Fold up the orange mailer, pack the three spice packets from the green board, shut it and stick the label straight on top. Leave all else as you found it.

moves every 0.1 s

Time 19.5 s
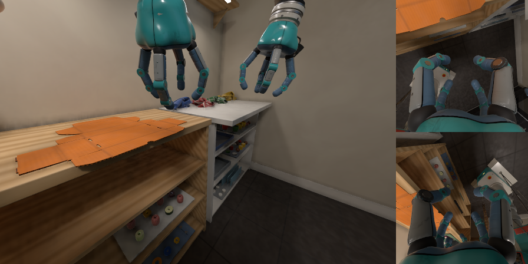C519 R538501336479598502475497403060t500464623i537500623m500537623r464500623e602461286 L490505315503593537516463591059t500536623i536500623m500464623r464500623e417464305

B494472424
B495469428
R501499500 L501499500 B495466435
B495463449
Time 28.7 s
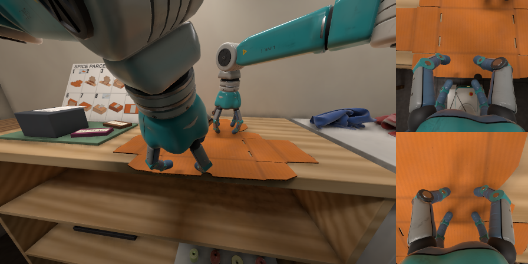C519 R524535362502599517563512424060t500464623i537500623m500537623r464500623e566477294 L494531304506579561576457549059t500536623i536500623m500464623r464500623e430473306

R499505500 L501528510505501500500
Rr500500501 L502517517507500499500
L501507514
R500504499m500499501 L500500505502500500500e502497500
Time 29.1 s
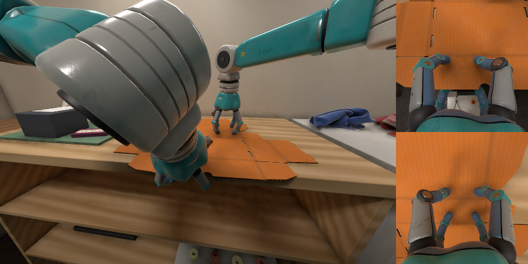C519 R524535362502599517564512424060t500464623i537500623m500537622r464500622e565477295 L495541309507575566576453545059t500536623i536500623m500464623r464500623e430479306

L500498501
Rr499500502
Rm500500502
hold
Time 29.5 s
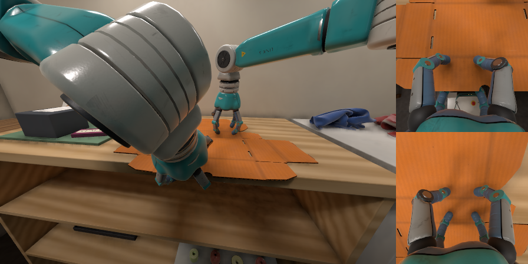C519 R524535362502599517564512424059t500464623i537500623m500536623r464500623e565477295 L495540309507574567576453545059t500536623i536500623m500464623r464500623e431478307

hold
Rm500500501 L500499501
hold
Rr498500501
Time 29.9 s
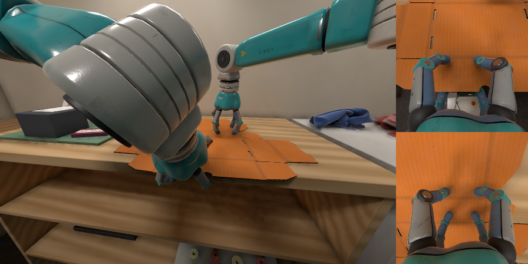C519 R524535362502599517564512424059t500464623i537500623m500536623r464500623e565477295 L495541310507574567576453545059t500536623i536500623m500464623r464500623e431478307

hold
hold
R499506500 L500488498503500499500
R499507500 L499477496505500499500e507479500
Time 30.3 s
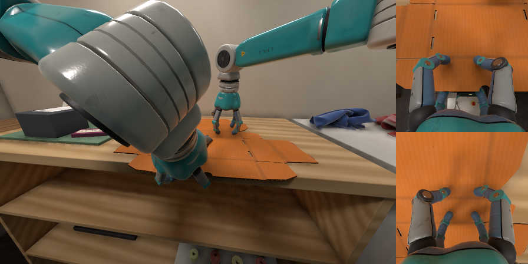C519 R524535362502599517564512424059t500464623i537500623m500536623r464500623e565477295 L495539309507573568576452544059t500536623i536500623m500464623r464500623e431478307

Rr497500501 L499468497e507466499
L500463502501500500500e500465498
L501459508
R499507499 L502455514
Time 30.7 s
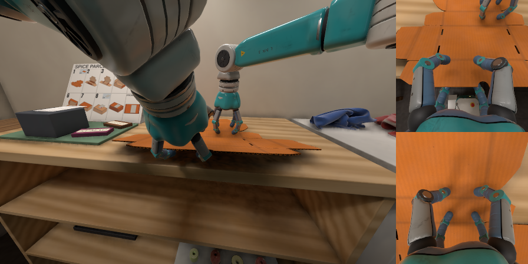C519 R524535362502599516564511424060t500464623i537500623m500536623r464500623e565477295 L495524310508571570576450542060t500536623i536500623m500463623r463500623e431463306

L502454521r501500500
L503455526
Rr496500501 L503458531
L504462534m500502499
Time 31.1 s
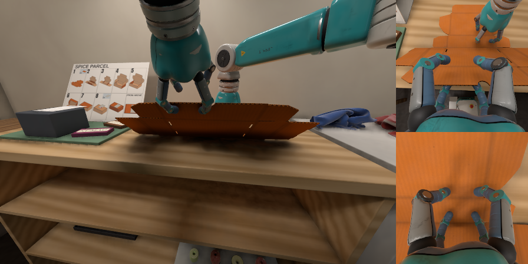C519 R524535362502599517564512424060t500464623i537500623m500536623r464500623e565477295 L496505321507571570576450542060t500536623i536500623m500463623r463500623e424452304

L504467536r502500500
Rm500500501 L504472536
Rm500500501r495500501 L504479534m500502500e498491497
Rm500500501 L503485526e500493498
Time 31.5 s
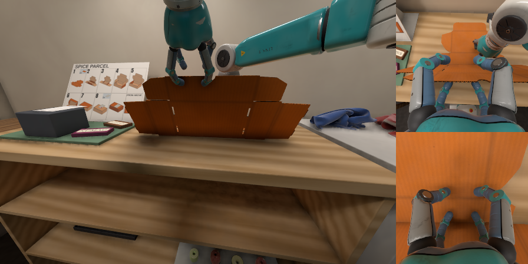C519 R524535362502599517564512424060t500464623i537500623m500537623r464500623e565477295 L498494336507571570576450542059t500536623i536500623m500464623r463500623e422448302

Rm500499500 L500497503r502500500
Rm500499500 L498510479
Rm500499500 L496519465r502500500
Rm500500501 L495525461
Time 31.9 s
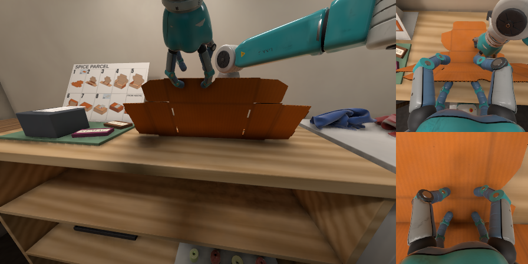C519 R524535362502599517564512424060t500464623i537500623m500537623r464500623e565477295 L497497331508571570576450542058t500536623i536500623m500464623r464500623e422449302

Rr494500502 L496528463m500500501
Rm500500501 L497529468m500499500
L497528474m500499500r499500500
L497525478
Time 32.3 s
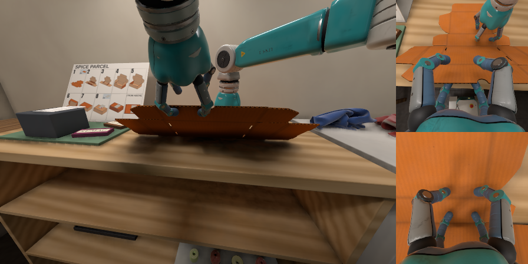C519 R524535362502599517564512424060t500464623i537500623m500537623r464500623e565477295 L496510316508570571576450542059t500536623i536500623m500464623r465500623e426455304

L498519481
Rr493500502 L498512483
L498502487
L499493491
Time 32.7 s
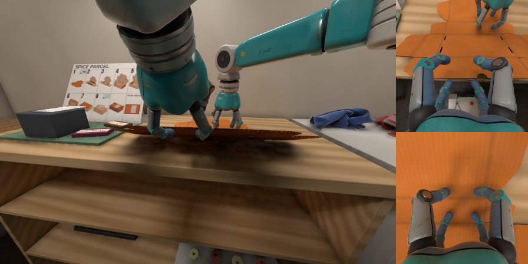C519 R524535362502599517564512424060t500464623i537500623m500537623r464500623e565477295 L495516308508570571575450542059t500536623i536500623m500464623r464500623e430459305

L500492496
hold
hold
Rr492500502
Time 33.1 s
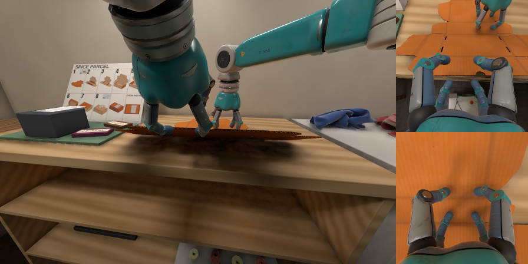C519 R524535362502599517564512424060t500464623i537500623m500537623r464500623e565477295 L495514307507570571576450542059t500536623i536500623m500464623r464500623e430458305

R499507500501501500500
hold
R502500499t500505500i495500500m500495501r503500501 L500490499t500492500i492500500m500508500r508500500e499489498
R508486499r504500501 L500474498t500489500i489500500m500512500r512500500
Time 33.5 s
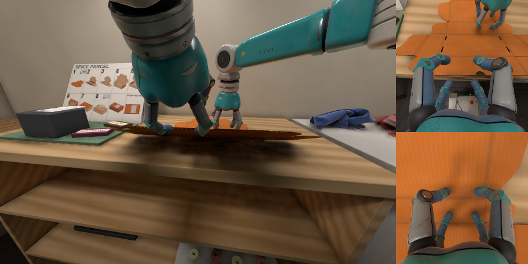C519 R524535362502599517564512424058t500465623i536500623m500536623r464500623e566477295 L495513307507571570576450542056t500534623i535500623m500465623r465500623e430456305

R514473499t500505500i495500500m500495500r505500500 L502476506501502500500t500489500i489500500m500512500r512500500
R514464498t500504500i495500500m500495500r506500500 L506497521502506500500t500489500i489500500m500512500r512500500
R517471500504499506500t500504499i495500499m500493498r506500498 L509518536503510499500i491500500r506500500
R524484503509496517500t500512496i483500495m500482494r518500494 L511527544504512499500t500492497i487500496m500513495r514500495
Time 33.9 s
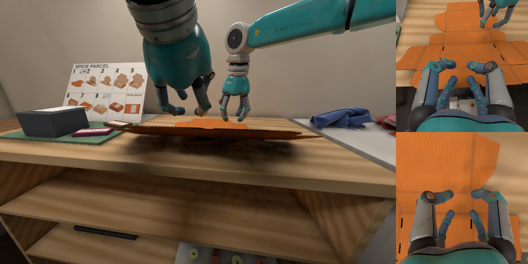C519 R530523362498598520563516424045t500471623i530500623m500529623r470500623e576470294 L497511316514569571578448535028t500520623i522500623m500479623r479500623e426455304

R531491503514494525500t500503499i497500499m500496499r505500499 L513528541505512499500t500498500i498500500m500503500r504500500
R531492503516494527500t500498501i503500501m500504501r497500501 L511527534505511499500t500495498i493500497m500508497r508500497
R529493503516494527500m500508503r492500503 L506527520503508499500t500485492i479500487m500521487r521500487
R529493504516493528500i504500502 L501526503t500499500i498500499m500503499r503500499e500516502
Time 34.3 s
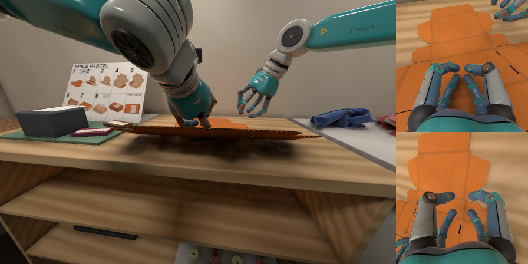C519 R542519365460583538556555438040t500473623i527500622m500526622r474500622e606478285 L502523330525565572582446520007t500512619i510500618m500491619r491500619e421465305

R530495504516493528500 L500523492t500492496i488500494m500512493r513500493e503513502
R529497505516494527500t500499500 L500519491t500507505i509500507m500491506r490500506
R521508508514496522500 L499518494t500499500i498500500m500503499r503500499
R508529512508497514500 L499519496t500507504i509500505m500491505r490500505
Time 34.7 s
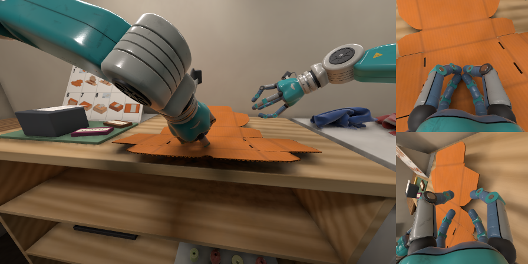C519 R553518368430552549533585458043t500472623i528500623m500528623r472500623e618494274 L502532328526564572582446519009t500512621i510500620m500490620r490500620e422471306

R499531511504498507500 L499515498m500493503r493500503
R497516505 L499507499m500493503
R499502499 L500500498
Li501500500m500497501r496500501
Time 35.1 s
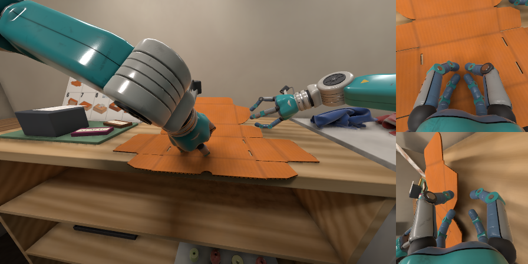C519 R553527371426545549528588462043t500471623i528500623m500528623r472500623e614502275 L501536327526564572582446519017t500517623i516500623m500486622r486500622e423474306

Lm500496501
Lr496500501
Lr495500502
R500498498499501501500 L500502499m500495502
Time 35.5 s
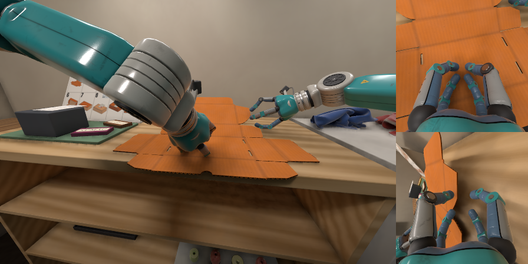C519 R553527371426545549528588462043t500471623i528500623m500528623r472500623e614502274 L501536327526564572582446519018t500517623i517500623m500486622r486500622e423474306

R497497498 L500504499r494500502
R487498499499501501500 Lm500494502
R476499502
R473498503 Lm500493502r493500502
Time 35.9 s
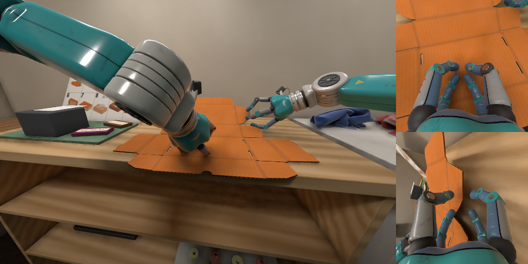C519 R547527371426545550527588460043t500471623i528500623m500528623r472500623e613502276 L502536327526564572582446519018t500517623i517500623m500486622r486500622e423474306

R476498503
R485498501 Lm500492503r492500503
hold
R500498500 Lr491500503
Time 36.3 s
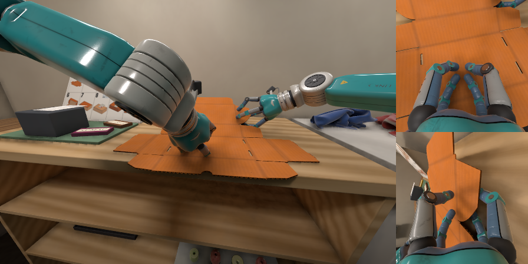C519 R541526371426545550527588460043t500471623i528500623m500528623r472500623e610502278 L502536327526564572582446519018t500517623i517500623m500486622r486500622e423474306

Rt500504500i495500500m500496500r504500500 Lm500491503
Rm500495500r505500500 Lr490500503
Rt500504500i494500500m500495500r505500500
Rt500504500i494500500m500495500r505500500 Lm500490503r489500503
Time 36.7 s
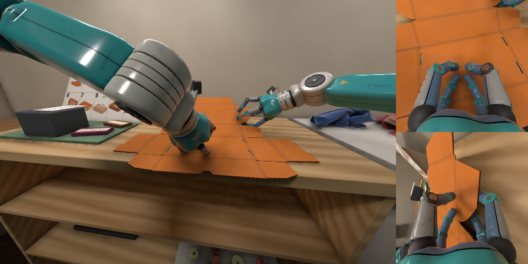C519 R541526371426545550527588460034t500476623i524500624m500523623r476500623e610502278 L502536327526564572582446519018t500517623i517500623m500485622r486500622e423474306

Rt500504500i494500500m500495500r505500500 Lm500490504
Rt500504500i494500500m500495500r505500500 Lm500489504r488500504
Rt500504501i494500500m500494500r506500500
Rt500504500i499500499m500494499r500500499 Lm500489504r488500504
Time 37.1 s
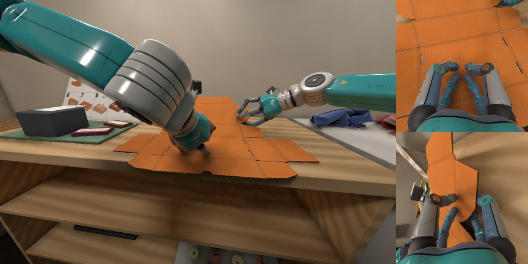C519 R541526371426545550527588460023t500481623i518500624m500517623r480500624e610502278 L502536327526564572582445519018t500517623i517500623m500485623r485500622e423474306

Rt500505500m500494500r500500499 Lm500488504
Rt500506500m500495500 Lr487500504
Rt500505500i501500500m500495500
Rt500505500m500495500 Lm500487504
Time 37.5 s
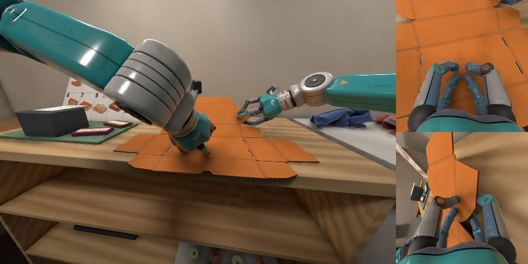C519 R541526371426545550527588460012t500486624i519500623m500511623r480500623e610502278 L502536327526564572582445519018t500517623i517500623m500485623r485500622e423474306

Rt500503499i496500499m500496498r504500499
Rt500507496i488500495m500490494r511500496 Lr486500504
Rt500511492i481500490m500484489r518500491 Lm500486504
Rt500512492m500484489r517500491
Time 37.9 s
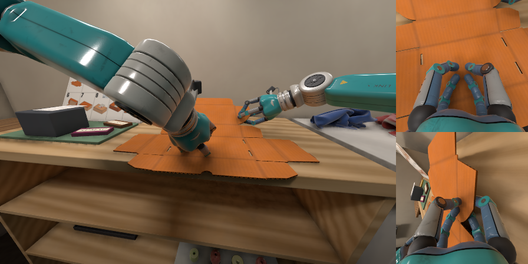C519 R540526371426545550527588460004t500491621i511500620m500508621r486500621e610502278 L502536327526564572582445518019t500517623i517500623m500485623r485500623e423474306

Rt500509494i490500494m500484489r514500492
Ri492500496m500485490r513500493 Lm500486504r485500504
L499505499
Lm500485504
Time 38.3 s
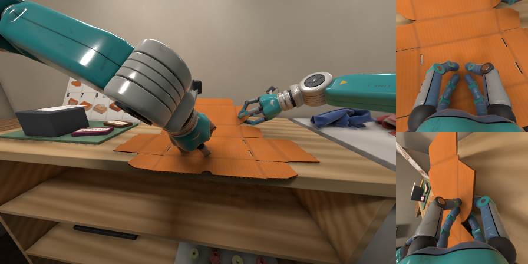C519 R540526371426545550526588460003t500491621i511500620m500508621r487500621e610502278 L502536327527564572582445518019t500517623i517500623m500485623r484500623e423474306

Lr485500505
R501498499501500499500
R501493497504497497500 Lr484500505
R501487494507493494500 Lm500485505
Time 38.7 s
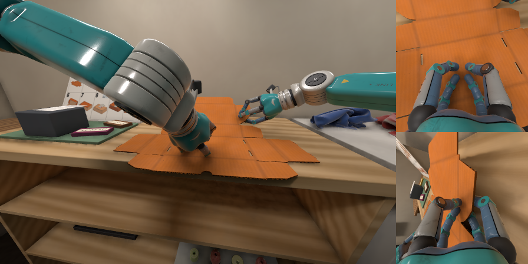C519 R540525371425545549530589465003t500491620i511500620m500508621r487500620e610502278 L502536327527564572582445518019t500517623i517500623m500484623r484500623e423474306

R500480488512487492500 Lm500484505
R499475482517482490500
R498474475522478487500t500507496i492501496m499483489r510501494
R497475469526474486500i492502496r509501495
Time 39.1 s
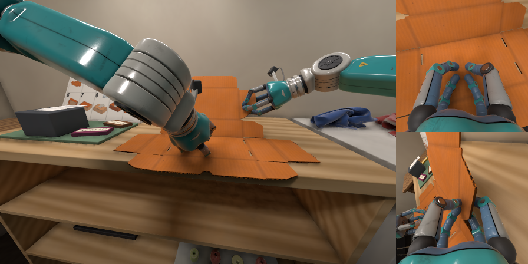C519 R540515361420545540550587502003t500492620i510500619m500508622r490500619e614499276 L502536327527564572582445518019t500517623i517500623m500484623r484500623e423474306

R496480464530471486500i493502496m499482488r508501495 Lr484500504
R496486461535470485500i494502497r507502496
R495493458539471484500t500506497i494502497m499483488r506502496 Lr483500504
R494500457541472485500i495502497r506502496 Lm500483504
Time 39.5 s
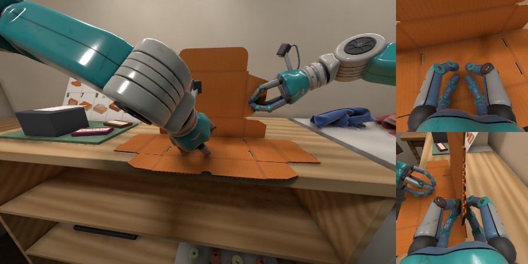C519 R538511344416545529552554566002t500492620i509500619m500508621r491500619e621501270 L502536327527564572582445518019t500517623i517500623m500484623r484500623e423474306

R495507460540475486500i495502497m500482487r506502496 Lr483500505
R495512464539477487500i495502498m500484489r506502497
R495516470535480488500i495502497r506502496
R496516477528484490500i495503498r507502496
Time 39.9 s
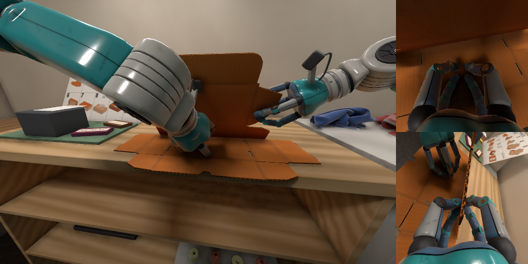C519 R537516330415545529532499595001t500492620i511500619m500507621r490500619e626507260 L502536327527563573582445518020t500517623i517500623m500484623r484500623e423474306

R497511486515491494500t500508496i490500495m500486491r509500495
R497507494502497497500i488500494
R498499507486505503500
R500490520471513508500
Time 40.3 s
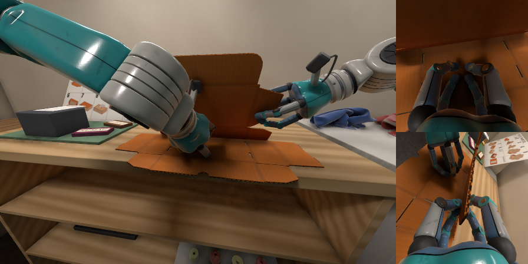C519 R537515330415545528534504594001t500493620i510500619m500507621r490500619e627508259 L502536327527562573581444517021t500517623i517500623m500483623r483500623e423475307

R502485534461520512500i489500494r509500495
R502486540458523514500i491500495 L499506502498500501500
R501492536464521513500
R500496529471518510500 Lm500485505
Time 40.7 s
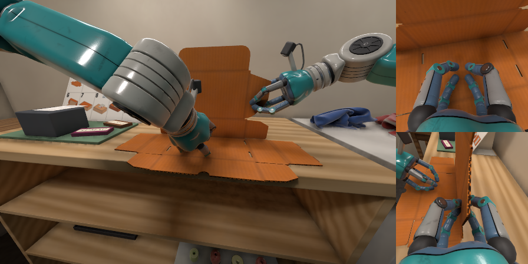C519 R539511345416545529552557564000t500493620i510500619m500507621r490500619e622503268 L502536327527563573582445518021t500517623i517500623m500483623r483500623e423474306

R500498525475517509500
R501499526476518509500 Lr484500504
R501504531473522511500
R501507533472525512500 Lm500486504
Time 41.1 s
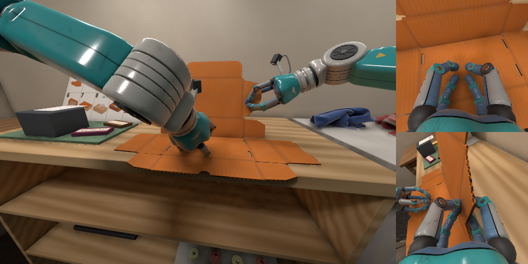C519 R539513356418546535554581521001t500493620i510500620m500508621r490500619e617500273 L502535327526563573582445518021t500517623i517500623m500482624r483500624e423474306

R501505522481517508500 Lr485500504
R500500510493507504500
Rt500507495i492500495m499485490r507500496
Lm500487504r486500504
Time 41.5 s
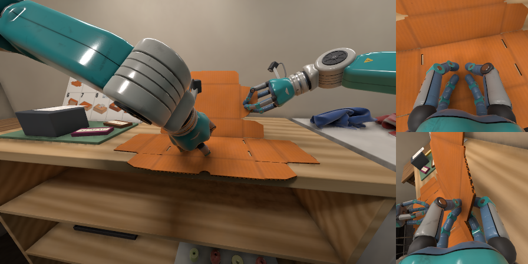C519 R540515360419545537551586507001t500493620i510500620m500508621r490500619e615500275 L502535328526563573582445518021t500517623i517500623m500482624r483500624e423474306

Rt500506496i494500496m499488492r505500497
Rt500502499i498500499m500496498r502500499
Rt500499500i501500500m500501500r499500500 Lr486500503
Rt500498500i502500500m500502500r498500500 Lm500488504
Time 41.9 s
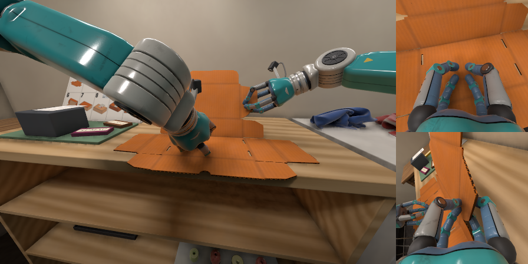C519 R540514360419545538551586507005t500492620i511500620m500510622r490500619e615500275 L502535328526563573582445518021t500517623i517500623m500482624r482500624e423474306

Rt500497500i503500500m500502499r496500500
Rt500496500i504500500m500502499r495500501 Lr487500503
Rt500483502i516500502m500516500r485500503
Rt500471502i524500503m500528500r476500504 Lm500489503
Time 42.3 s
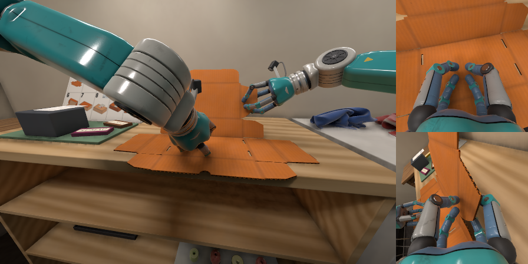C519 R540514361419545538551586507026t500480622i521500621m500519622r480500621e615499275 L502535328526563573582445518021t500517623i517500623m500482624r482500623e423474306

Ri522500502m500527500r477500503 Lr488500503
Rt500487501i513500501m500515501r486500502
hold
Rm500500501r498500500 Lr489500504
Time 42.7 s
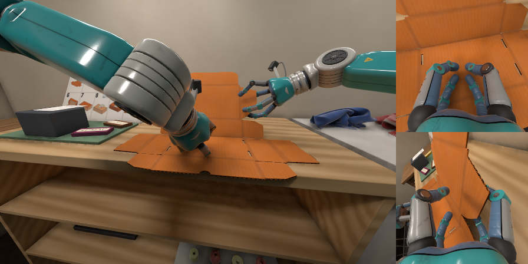C519 R540514360419545538551586506064t500461623i537500623m500539623r463500623e615500275 L502535328526563573582445518021t500517623i517500623m500482624r482500623e423474306

Ri501500500 Lm500490503
Ri501500500r499500500
R502499499
R513499499499501500500
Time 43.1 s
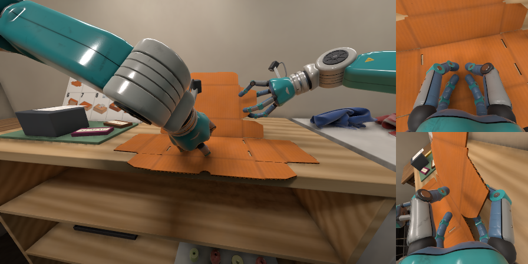C519 R540514360419545538551586506064t500461623i538500623m500538623r462500623e615500275 L502535328527563573582445518021t500517623i517500623m500482624r482500624e423474306

R527499499498502501500t500504500i496500500m500496500r504500500 L500503497t500504500i504500500m500486503r485500503
R536500498t500505500i495500500m500495500r505500500 L500486491t500512500i513500500m500476501r475500501
R535499495497502501500t500502500i497500500m500497500r503500500 L499468483498500501500t500517499i517500500m500468499r467500499e500475499
R518498485487506501500t500507499i490500498m500490498r510500498 L494469471495494501500t500513500m500481498r479500498e507477499
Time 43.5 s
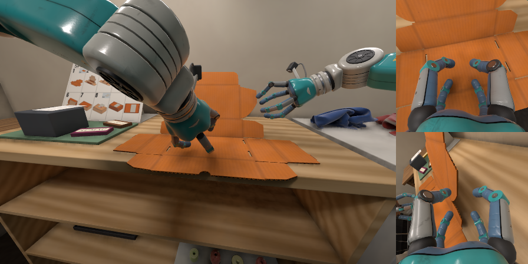C519 R555515359420546539550587499056t500465623i534500623m500534623r466500623e621500270 L501528323525565571582446520058t500531623i529500623m500459624r458500624e423470306

R498498477477511502500t500505500i495500500m500495500r505500500 L489486460490487502500m500499498r499500498e513490501
R486500478473514502500t500503500i499500500m500498500r502500500 L486500456487485503500t500502500m500508499r509500499
R482500482472515501500t500504499i496500499m500495499r505500499 L487507460488486503500m500508500r510500500
R480499484472517501500t500503500i498500500m500497500r502500500 L491521472492490502500m500505500
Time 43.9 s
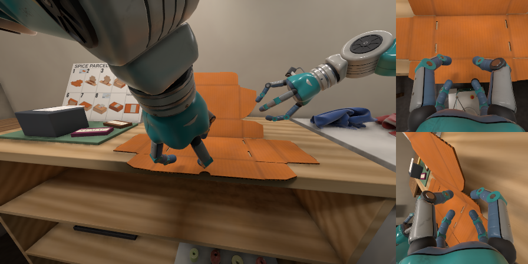C519 R549516350427559533543578455043t500471623i529500622m500528622r472500622e625492269 L495529305509577563577455545057t500534623i534500623m500464623r464500623e429469306

R479500486472518501500t500503499i495500499m500495499r505500499 L496533486
R478501490473519500500t500501501i499500501m500499501r501500501 L499525495499499501500
R477501491474520500500t500502500i498500500m500497500r503500500e487478516
R477501491475521499500t500506498i492500498m500491497r509500497e485480516
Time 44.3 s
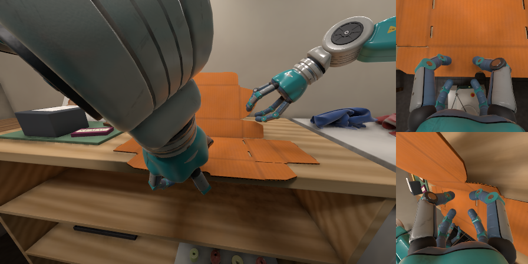C519 R539517345436572527524552418038t500474623i526500622m500525623r475500623e621483274 L495538303507579561577456547056t500534623i534500623m500465623r465500623e432477306

R477502492475521499500t500504500i497500500m500497500r503500500
R478505494476522498500t500501501i500500501m500501501r499500501 L499499500
R478505494477523497500t500501500i498500500m500498500r502500500
R478504494478524497500t500502501i499500501m500499501r501500501
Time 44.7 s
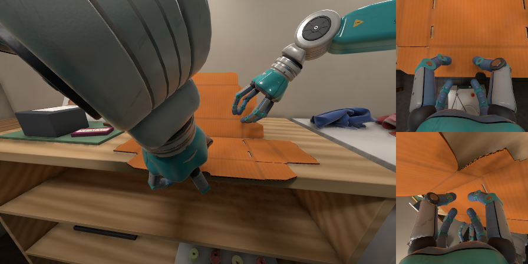C519 R530520342446582519494520402031t500477623i522500622m500522622r478500622e613477281 L495538303507579561577457547056t500534623i534500623m500465623r465500623e431476306

R479506494479525496500t500502499i498500499m500497499r503500499
R479508495480525495500t500506498i492500497m500492497r508500497
R480509495481525495500t500504501i497500501m500497501r503500501
R481510495481526495500
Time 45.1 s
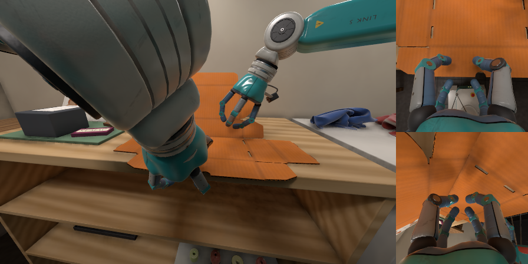C519 R521524340458590511458492410022t500482623i518500622m500517622r483500622e602474287 L495538303507579561577456547056t500534623i534500623m500465623r465500623e431476306

R482511495483527494500t500501501i499500502m500500502r500500502
R483513494484527493500t500503498i496500498m500496498r504500498
R486514494486525493500t500501500i498500500m500499500r501500500
R492509496491516495500
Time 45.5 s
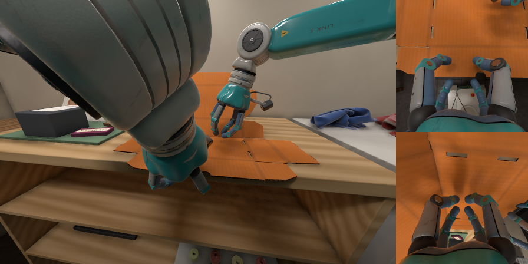C519 R515531338470595504427480435019t500484623i516500622m500516622r484500622e590473292 L495538303507579561577456547056t500534623i534500623m500465623r465500623e431476306

R497502498497506498500
hold
hold
hold
